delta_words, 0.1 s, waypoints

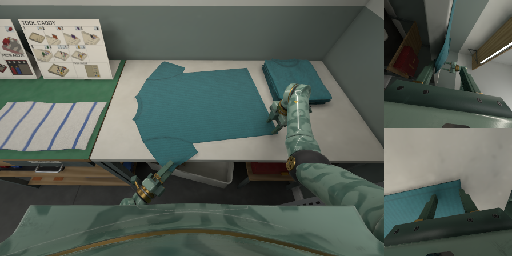R 382 620 398, 1 100 0, 13 0 -99, 53. L -86 625 201, 65 1 76, 0 -100 1, 60. Base. Head 0 58. Camera 1445, 0 85 53, 100 0 0

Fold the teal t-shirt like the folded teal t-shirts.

R right 0 L right 3 up 3 away 3 tipaway 0 close 10 B500500500 E498500
